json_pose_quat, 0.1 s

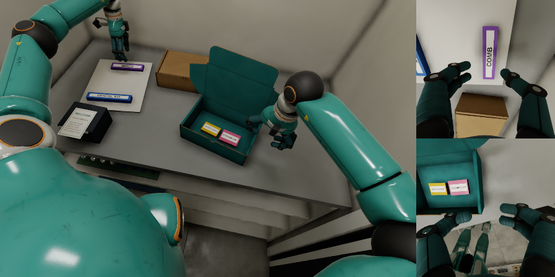R 508 -52 151, 12 13 -99, 26 -96 -9, 44, tips 0 -31 130, 12 30 131, -12 30 131. L 481 620 94, -1 -1 -100, 77 64 -1, 52, tips 0 36 146, 12 -34 147, -12 -34 146. Base. Camera 110 -141 667, 45 33 -83, 68 -73 7
{"right": {"position": [0.508, -0.052, 0.151], "rotation": [0.055, -0.988, -0.130, -0.067], "gripper": 0.044, "thumb": [0.000, -0.031, 0.130], "index": [0.012, 0.030, 0.131], "middle": [-0.012, 0.030, 0.131]}, "left": {"position": [0.481, 0.620, 0.094], "rotation": [0.003, -0.424, -0.906, 0.004], "gripper": 0.052, "thumb": [0.000, 0.036, 0.146], "index": [0.012, -0.034, 0.147], "middle": [-0.012, -0.034, 0.146]}, "base": [0.000, 0.000, 0.000]}

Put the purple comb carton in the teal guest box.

{"left": {"position": [0.483, 0.627, 0.083], "rotation": [0.004, -0.412, -0.911, -0.001], "gripper": 0.053, "thumb": [0.000, 0.037, 0.146]}}
